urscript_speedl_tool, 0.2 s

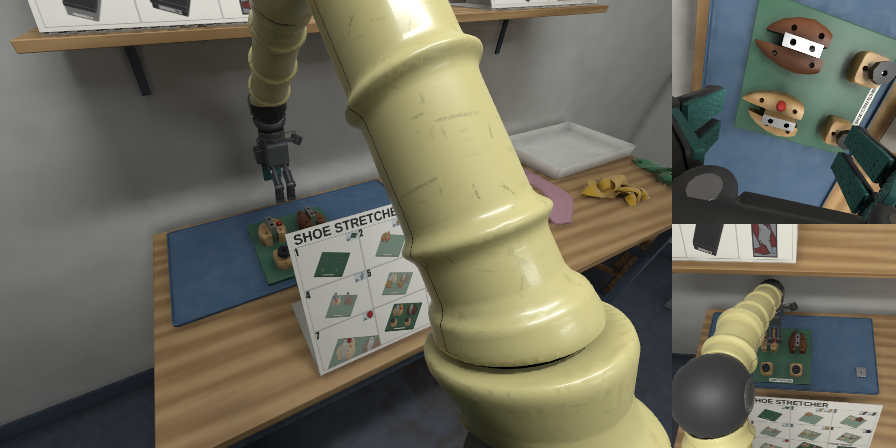R -156 465 719, 0 100 0, 43 0 -90, 112. Base. Head -31 39. Camera 638, 0 63 77, 100 0 0

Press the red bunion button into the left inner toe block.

halt
